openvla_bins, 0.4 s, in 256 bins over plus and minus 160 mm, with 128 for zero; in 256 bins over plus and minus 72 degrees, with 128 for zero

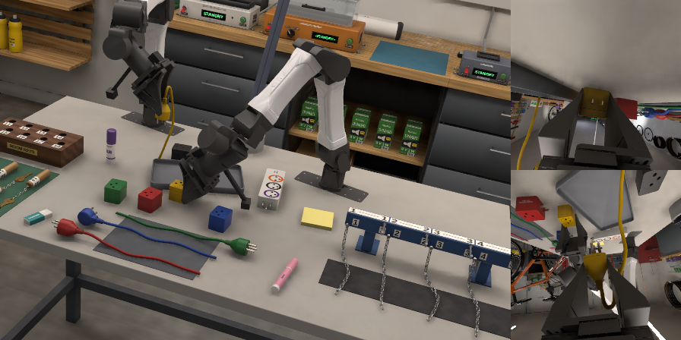R -237 -151 1649, 65 76 11, 26 -35 90, 35. L -164 66 1631, -79 42 45, -30 39 -87, 40. Camera 819, 13 -89 -45

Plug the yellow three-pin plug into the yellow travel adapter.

135 200 102 134 136 130 84 128 128 128 128 128 128 100
